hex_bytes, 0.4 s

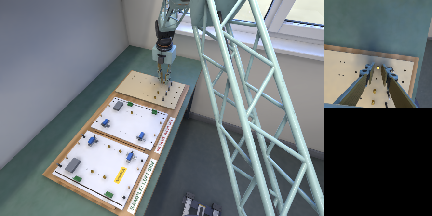R 13 693 805, 0 100 0, 93 0 -38, 26. Camera 750, 0 78 63, 100 0 0

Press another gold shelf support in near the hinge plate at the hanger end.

800800800800800800FF5
